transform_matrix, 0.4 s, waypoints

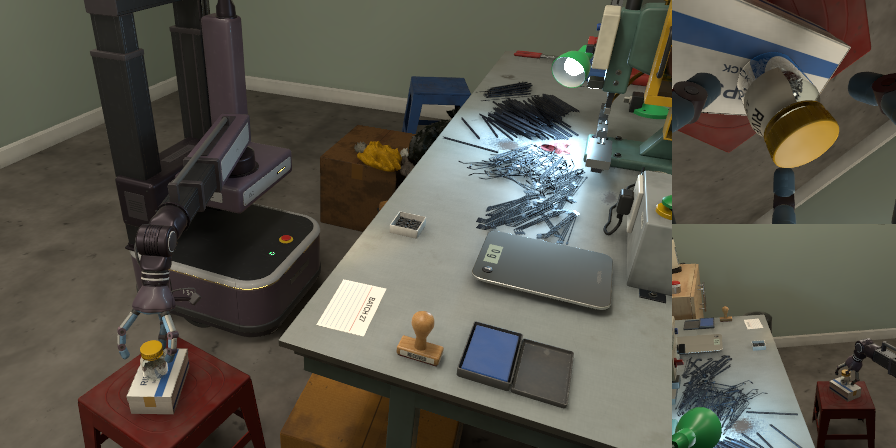R 278 -707 404, 14 -43 -89, 27 -85 45, 94, tips 0 -55 147, 48 28 147, -48 28 147. Camera 1039 -1441 1302, -35 79 -50, 91 40 1
matrix: 0.952 0.274 0.138 0.278 0.307 -0.847 -0.433 -0.707 -0.002 0.455 -0.891 0.404; gripper: 0.094; thumb: 0.000 -0.055 0.147; index: 0.048 0.028 0.147; middle: -0.048 0.028 0.147

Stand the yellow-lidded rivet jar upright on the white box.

matrix: 0.948 0.285 0.145 0.278 0.319 -0.844 -0.430 -0.707 0.000 0.454 -0.891 0.453; index: 0.047 0.028 0.147
